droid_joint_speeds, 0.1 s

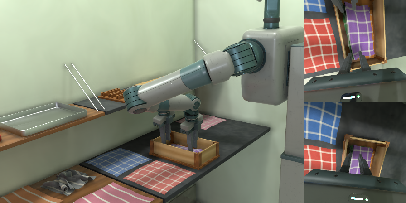R joints 69 1 -99 78 -117 88 -98, 581 53 90, 11 -20 -97, 0 -98 20, 29. L joints 67 30 -109 125 46 -69 105, 411 54 90, 11 -20 -97, -1 -98 20, 28. Torso joints 814. Base. Camera -551 1476 816, 63 -73 -27, -77 -64 -4

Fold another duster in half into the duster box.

[0.08, 0.10, 0.12, 0.19, 0.11, 0.02, 0.02, 0.78, 0.15, -0.10, 0.03, 0.12, 0.22, -0.24, 0.12, 0.78, 0.002, 0.000, 0.000, 0.00]
